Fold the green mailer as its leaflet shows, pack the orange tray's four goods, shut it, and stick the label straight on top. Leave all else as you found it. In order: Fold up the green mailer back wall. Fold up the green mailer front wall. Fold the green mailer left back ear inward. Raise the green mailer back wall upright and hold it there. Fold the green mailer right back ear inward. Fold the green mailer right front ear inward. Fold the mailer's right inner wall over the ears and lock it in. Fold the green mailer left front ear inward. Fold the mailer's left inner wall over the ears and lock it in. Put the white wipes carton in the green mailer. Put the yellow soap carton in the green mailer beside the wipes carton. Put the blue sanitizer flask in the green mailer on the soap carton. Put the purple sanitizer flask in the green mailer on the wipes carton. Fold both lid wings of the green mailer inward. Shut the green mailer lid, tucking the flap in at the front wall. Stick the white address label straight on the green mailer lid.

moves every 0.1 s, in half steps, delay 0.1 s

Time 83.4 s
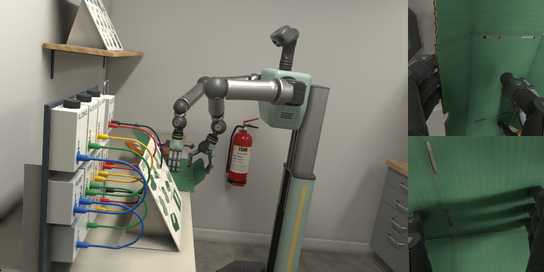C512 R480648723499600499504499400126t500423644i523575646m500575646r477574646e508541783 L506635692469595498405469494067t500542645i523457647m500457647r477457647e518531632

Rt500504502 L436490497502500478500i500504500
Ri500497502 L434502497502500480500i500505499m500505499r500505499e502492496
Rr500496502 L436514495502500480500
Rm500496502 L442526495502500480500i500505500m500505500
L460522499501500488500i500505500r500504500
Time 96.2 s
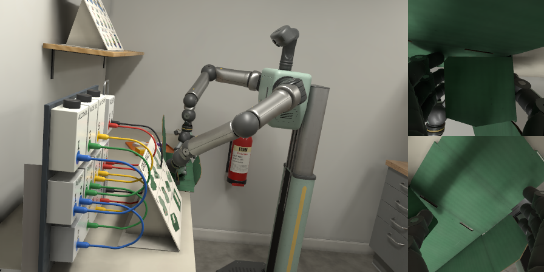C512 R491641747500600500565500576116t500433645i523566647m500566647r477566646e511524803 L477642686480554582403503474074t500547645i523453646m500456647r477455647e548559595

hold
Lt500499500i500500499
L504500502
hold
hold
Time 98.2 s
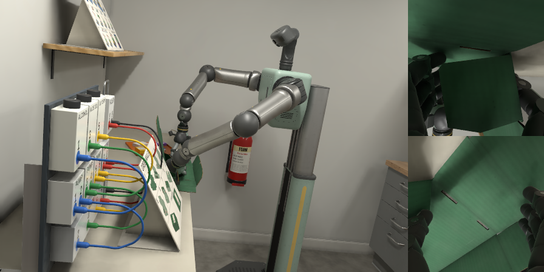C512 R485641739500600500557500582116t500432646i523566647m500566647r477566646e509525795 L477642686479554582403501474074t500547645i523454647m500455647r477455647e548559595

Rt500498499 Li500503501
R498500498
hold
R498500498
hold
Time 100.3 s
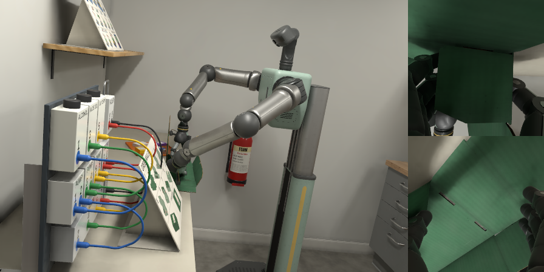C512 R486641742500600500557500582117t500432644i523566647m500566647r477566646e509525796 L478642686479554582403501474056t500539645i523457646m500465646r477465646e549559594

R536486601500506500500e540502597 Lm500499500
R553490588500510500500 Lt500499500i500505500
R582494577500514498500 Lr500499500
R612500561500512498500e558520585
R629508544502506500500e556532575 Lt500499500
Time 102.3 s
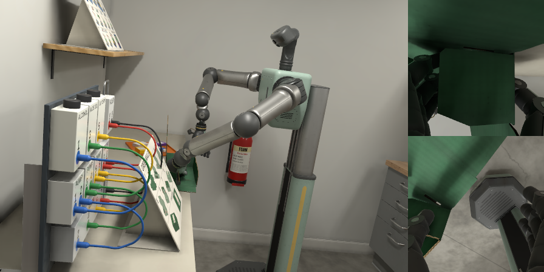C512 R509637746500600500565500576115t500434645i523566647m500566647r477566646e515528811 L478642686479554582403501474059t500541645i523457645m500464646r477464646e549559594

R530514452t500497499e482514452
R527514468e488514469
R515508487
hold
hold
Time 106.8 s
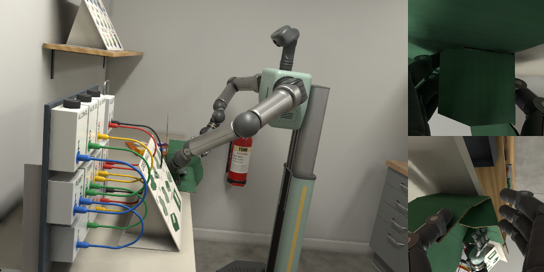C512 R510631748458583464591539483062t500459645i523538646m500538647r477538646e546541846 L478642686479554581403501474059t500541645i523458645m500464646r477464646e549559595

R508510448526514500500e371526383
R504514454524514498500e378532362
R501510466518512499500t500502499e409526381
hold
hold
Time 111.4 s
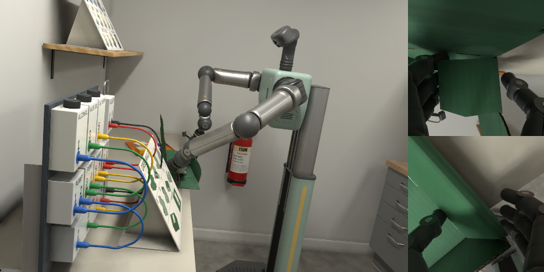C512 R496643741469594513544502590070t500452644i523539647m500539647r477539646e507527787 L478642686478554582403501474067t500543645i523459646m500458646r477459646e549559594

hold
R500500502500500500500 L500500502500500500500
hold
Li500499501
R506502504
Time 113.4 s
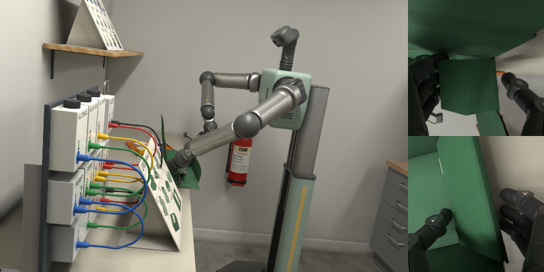C512 R493644741448585495491501600061t500460645i523539647m500539647r477538646e512534804 L478642686478553582404500474067t500543645i523458646m500458646r477459646e549560594

hold
hold
R500500498 L500500498500500500500
Li500503501
R500498500
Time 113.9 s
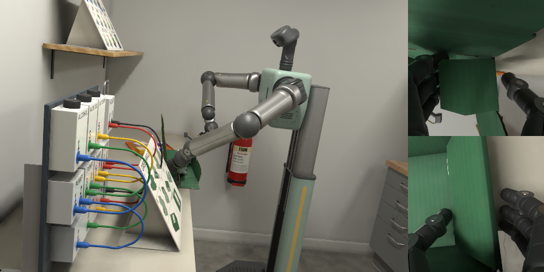C512 R492645741447584493487500599061t500460645i523539647m500539647r477538646e512534804 L478642686479553582404502473067t500543645i523459647m500458646r477459646e549560594

Rt500503500i500499500m500499500 Li500501500
hold
hold
hold
Rt500503500i500499500r500499500
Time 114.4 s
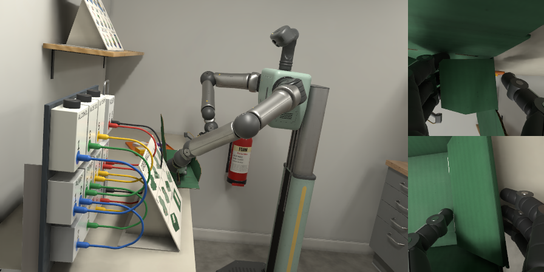C512 R492644741447584493487500599059t500461645i523538647m500538647r477538646e512534804 L478642686478553582403501474067t500543645i523459647m500458646r477459646e549559594

R504500500500504498500m500499500 L502502500i500499500
R510500501497524490500 L504512496496500502500
R512498501497540484500i500499500 L506522494494502504500
R500498502500508498500m500499500 L509524493
R488500503503468514500t500503500
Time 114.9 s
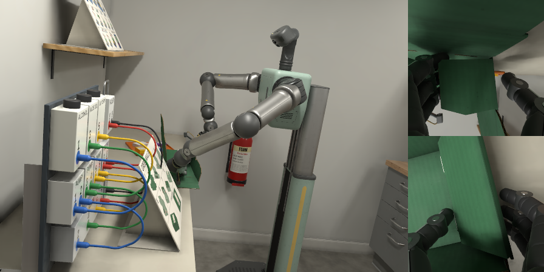C512 R493644741452588500504502600058t500462645i523538647m500537647r477537646e511536801 L478642687478554582403499475067t500543645i523459646m500458646r477459646e549559594

R489502507503468514500
R494498504t500501500i500498500m500499500r500499500
R496498500t500501500
Rt500501500i500499500
L507522491494500504500i500499502
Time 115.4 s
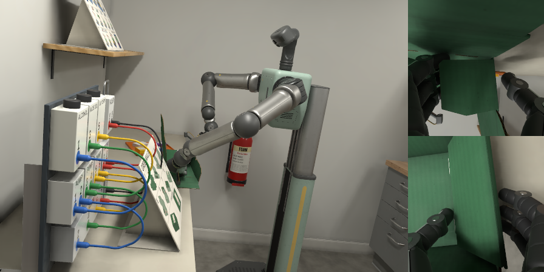C512 R492644741446584493487500599058t500462645i523536647m500537647r477537646e513535806 L478642687479554582403500475067t500543645i523459646m500458646r477459646e549559595

Rt500501500i500498500m500498500r500499501 Li500499502
Rt500501500i500495500m500495500r500495500 Li500499502
R500500500502500502500t500501500i500495500m500495500r500495500e502510500
R500500498i500495500m500495500r500495500e506518502 Li500498501
R500500498502500500500i500495500m500495500r500495500e504516506
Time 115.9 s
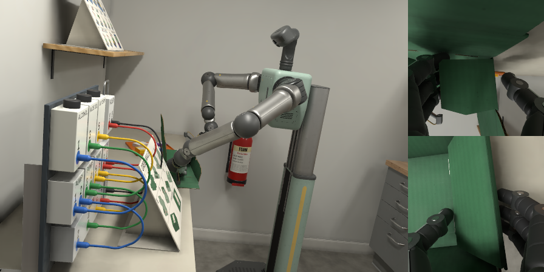C512 R492644741446584493487500599054t500461645i523533647m500533647r477533646e513536806 L478642686479554581403500474067t500543645i523459647m500458646r477459646e549559594

R498500500502500502500i500495500m500495500r500495500e502510500
R498500500504500502500i500495500m500495500r500495500e498508494 L509524493
R500500498i500495500m500495500r500495500e497504492
R500500498502500502500i500499500m500499500r500499500
R498500496502500502500t500515497i500493498m500493498r500494498
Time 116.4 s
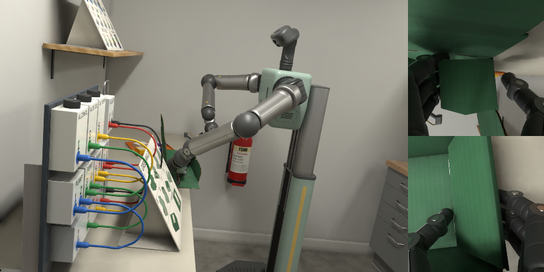C512 R491644741444583495487497599049t500461645i523527647m500527647r477528647e513539806 L478642686479554581403500474067t500543645i523459647m500458646r477459646e549559594

Rt500528493i500486496m500487496r500487497
R500500496502500500500t500536488i500481494m500481494r500482495
R500498496502500502500t500529489i500481494m500481494r500482495 Li500497501
R500500494504500502500t500529489i500477493m500477493r500478493
R500500494r500478493
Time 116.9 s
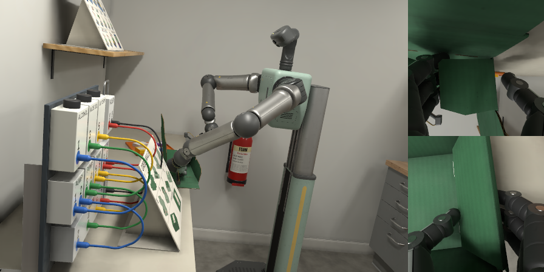C512 R491644741443582496487495599036t500472643i523525646m500525646r477525646e512539804 L478642686479554581403500474067t500543645i523459647m500458646r477459646e549559594

hold
R501500492502500502500
hold
hold
hold
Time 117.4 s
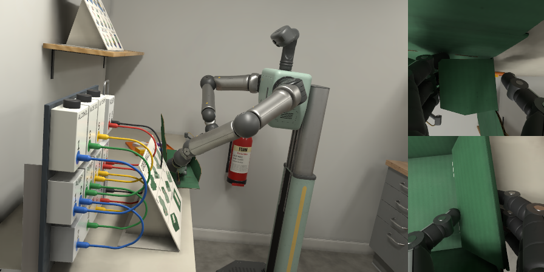C512 R491644741442582498487494599035t500472643i523524647m500524646r477524646e512540803 L478642686479554581403500475067t500543645i523459647m500458646r477459646e549559594

Rt500526490i500479493m500479493r500480494
R503500490
R501500492t500525491i500480493m500480494r500481494 Li500496501
R496502504502496496500t500524492
R490504519502494494500m500481494
R488504531502494494500i500482494r500483495e518494548
R487506537502494494500i500485495m500486495r500487496e526504554
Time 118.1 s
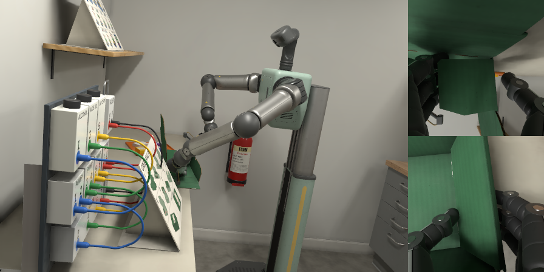C512 R490645742444583496485494599035t500469644i523521646m500521646r477521646e513538806 L478642686479554581403500474067t500543645i523458646m500458646r477459646e549559594

R491508533504496496500i500489496m500489496r500490497e517506537
Rt500530490i500490496r500491496e505504514
Rt500532489m500490496 Li500498500
R498508522i500490496r500491496 Li500499500
Rt500535488i500489496m500489496r500490496
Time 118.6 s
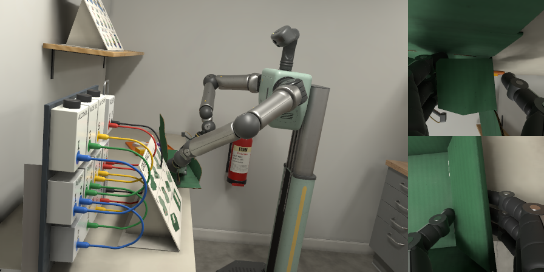C512 R488644744447584493481496598035t500465644i523517645m500517645r477517645e516539813 L478642687478553582403500474067t500543645i523457647m500458646r477459646e549560594

R498508524t500537486i500488495m500488495r500489495
R498508526
Ri500488495
R498508526 Li500501500
R498508526 Li500501500
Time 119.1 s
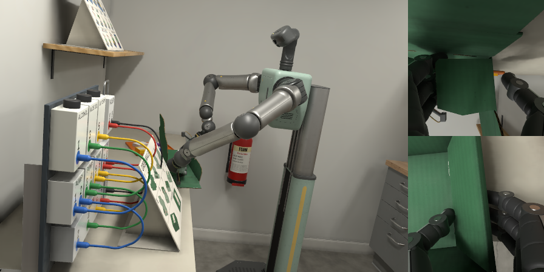C512 R488645744447584493481496598034t500465644i523516645m500516645r477517645e516539814 L478642687478553582404500474067t500543645i523457647m500458646r477459646e549560595

hold
Li500501500
hold
Li500502500
hold
hold
hold
Li500503500
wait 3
R501504518504500500500 L506504494496502502500t500504500i500500501m500497500r500496500
R501500510500500500500 L504490500498500502500t500507500i500496500m500493500r500492500
R504498502500502500500 L502488502t500510500i500490500m500490500r500490500
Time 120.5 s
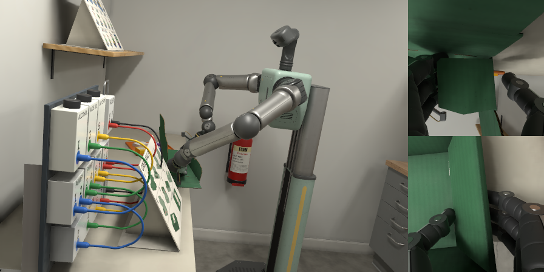C512 R488645745447584492481497598034t500467644i523518645m500518645r477519645e517538816 L478642687478553582404501473072t500546645i523457647m500455646r477455647e550560594

R511498493502504500500t500534488i500485495m500485495r500486495 L500488504t500510500i500488500m500491500r500491500
R516500481502508500500t500530490i500485495m500485495 L502494498i500492500m500494500r500494500
R520500471502510500500 L502496496498500502500
R525500468502512500500t500532488i500483493m500483493r500483494 L502498496
R525500468502514500500 L504498496498500500500
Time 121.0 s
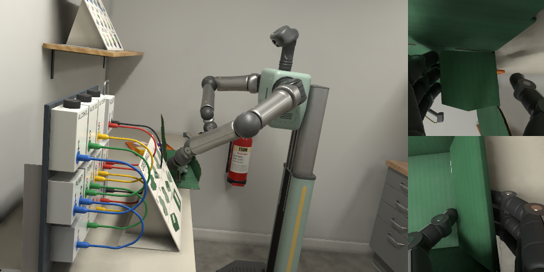C512 R492644740446584496488497599034t500468644i523519646m500520646r477520645e514542807 L478640687477554581404499473090t500555645i523446647m500447646r477447647e550559593

R522500470500514500500 L504498498496498500500
R518500475500510500500 L504500498
R511500487502506500500 L504508500
L504516502
R502500500 L502518502
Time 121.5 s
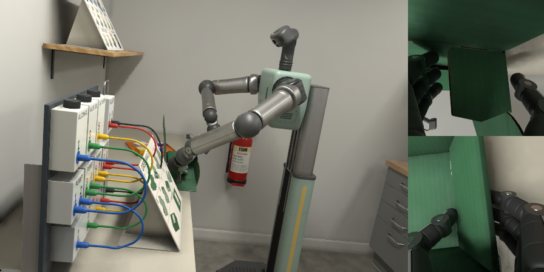C512 R496644735446584501496497600033t500468644i523519645m500519645r477519645e511547796 L478642686476555580404499472091t500555645i523445647m500447646r477447647e550559593

L502520502i500501500
L504522502
L506520500
Li500503501
hold
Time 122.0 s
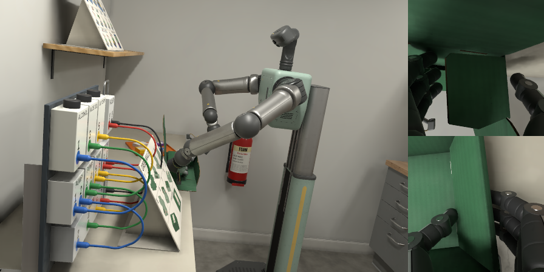C512 R496644735446584501496497600033t500468644i523519645m500519645r477519645e511547796 L478642686478555581404501473091t500555645i523444646m500447646r477447647e549559594

hold
Li500503502
R502498504 Li500504502
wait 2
R502494500500496500500t500525493i500487496m500488496r500488496 Li500505502
R504490498500492498500t500509498i500496499m500496499r500496499
R506488500496494498500t500499500i500500499m500501500r500501500
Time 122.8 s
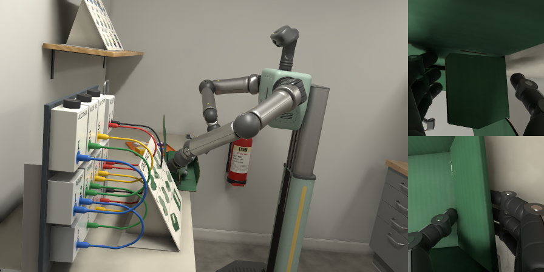C512 R496644735447585499493497600035t500468644i523520646m500520646r477520646e511546797 L478642686478555581404502473091t500555645i523444646m500447646r477447647e549559594

R508490503494498498500i500500499 Li500506502
R510490505496508496500
R512492505499520492500t500499500i500500499m500500499r500501500e492496477
R514494505499538486500t500498500i500503501m500503500r500503500e480476442
R518496503498554480500t500493500i500509501m500509500r500510500e474452422
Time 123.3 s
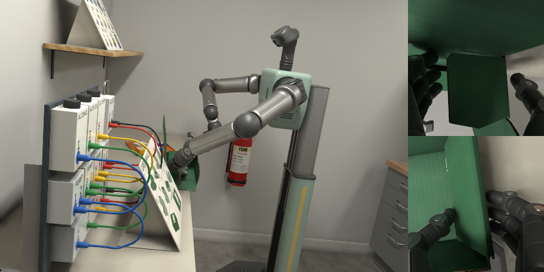C512 R499642736453588503508501600039t500464644i523521645m500521645r477522646e510543794 L478642686478555581404502473091t500555645i523445647m500447646r477447647e549559594

R522496498494568475500t500489500i500516501m500516501r500517500e476436420 Li500506501
R522496496492576475500t500485500i500518501m500518501r500520500e483432430
R519494491490580475500t500482500i500517501m500516501r500516501e492444445 Li500507501e500506504
R515494487490582477500t500483499m500511500e495464465
R511494483491580483500t500487499i500506500e497492484
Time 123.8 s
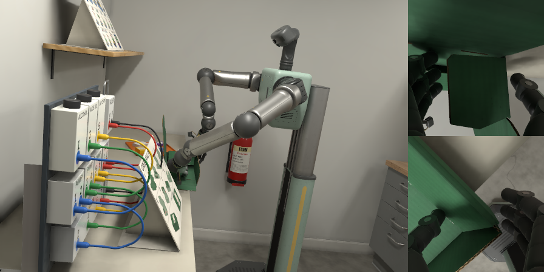C512 R505641734483596520571498571081t500445644i523543647m500543647r477545647e506528778 L478642686478555581404502473091t500555645i523446646m500447646r477447647e549559594

R506494478489580489500
R498492476482576499500t500497500
R490490479477568510500t500501501
R485486487481548515500t500503501 Li500507502
R484482495489526513500t500505501
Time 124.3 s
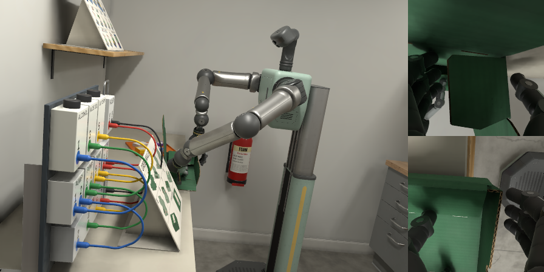C512 R504638728492599511599506514089t500439644i523545647m500545646r477546647e507531784 L478642686478555581404502473091t500555645i523446646m500447646r477447647e549559594

R490488499495510508500t500505501
R496496500t500506500
Rt500506500
R500500502500500500500t500506500
Rt500505500 Lt500499500i500505501m500502500r500502500
R496500504 L506518500t500495500i500506500m500505500r500505500
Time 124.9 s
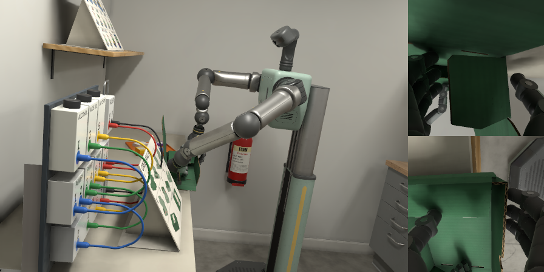C512 R502637727489599509599510509082t500446645i523545647m500545646r477546647e507530785 L478642686478555581404502473091t500555645i523446647m500447646r477447647e549559594

R492500503 L508518503i500505500m500505500
R490500503500502500500 L510518503i500506500m500505500r500505500
R488500503 L510518501i500507501
R488500503t500500501 L510518501t500498500
R488500503t500503501 L510518501t500498500
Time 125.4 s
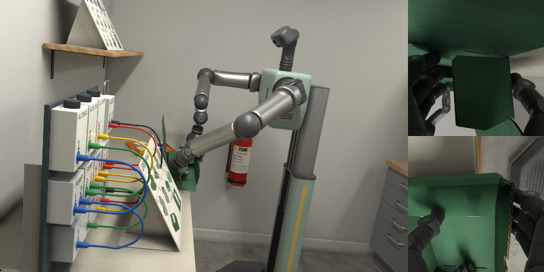C512 R500637727489599510599510509079t500449645i523546647m500546646r477546647e507530785 L479642686478555581404502473081t500551645i523449645m500452646r477452647e550559593

R492500501t500504500m500498500r500499500 Lt500500499i500503501m500502500r500501500
R496500502t500503500 L508518501t500494500i500506501m500505500r500504500
Lt500487500i500509501m500507500r500507500
Lt500485500i500510501m500507500r500508500
Lt500488500i500511501m500506500r500506500
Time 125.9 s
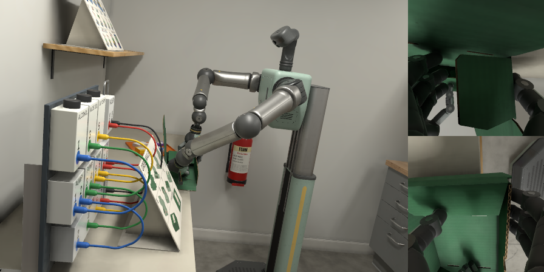C512 R498637727489599510599510509077t500452645i523547647m500546646r477547647e507530785 L480642687478555581404502473070t500546645i523451645m500458646r477458647e550559593

Lt500494500i500510501m500503500
Li500512501m500503500r500503500
Lt500498500i500510501m500501500r500501500
R500504506 Lt500499500
R499508510502500498500 Lt500500499i500509501m500499500r500499500
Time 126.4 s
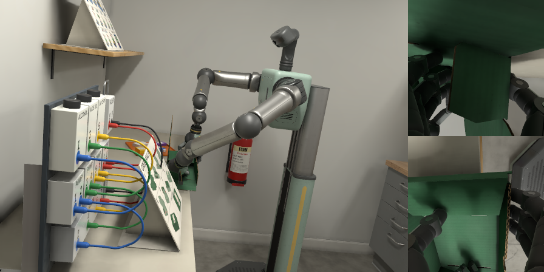C512 R498637727489599509599510509077t500452645i523547647m500546646r477547647e507530785 L480642687478555581404501472063t500544645i523451645m500463646r477462647e550559593

R499510512
R499510514504502496500 Lt500499500r500498500
R499512514505502492500 Lt500499500i500508501m500499500
R497514514505502490500
R497512512503502492500i500498500 Lt500499500i500507501m500499500
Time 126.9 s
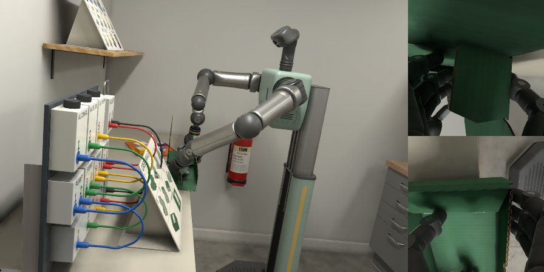C512 R498639729493599513599506509077t500452645i523547647m500546646r477546647e507531784 L480642687478555581404502473066t500545645i523452645m500462646r477461647e550559593

R499512510500502494500
R499514508500502494500
R498514506500502494500 Lm500499500
R498512504500502496500t500502500r500498500 Lt500500501
hold
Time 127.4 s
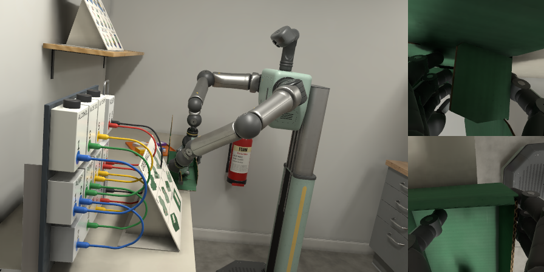C512 R498642730498599513600501508076t500452645i523546647m500546646r477546647e507533784 L480642687478555581404502473067t500546645i523452645m500461646r477461647e550559593

R500502504500500498500
Lt500499500
Rt500501500r500499500
R504502504500498500500m500498500
R519502510500492500500
